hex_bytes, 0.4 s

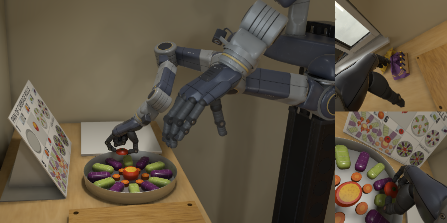R -128 618 1327, -3 100 0, -100 -4 8, 25, tips 16 19 107, 17 73 108, 7 45 62, -10 43 56, -22 41 51. L 69 289 724, 0 100 0, 91 0 42, 96, tips 15 12 123, 21 -106 124, 4 -106 125, -13 -107 122, -28 -104 102. Base. Camera 675, 2 32 95, 100 -5 0

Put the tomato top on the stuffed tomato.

A9E68C7F3800800800E5A8008008008008008008008008008008008008008008007FC800801800800800000800800800800800800800800800800800800800800800800800800
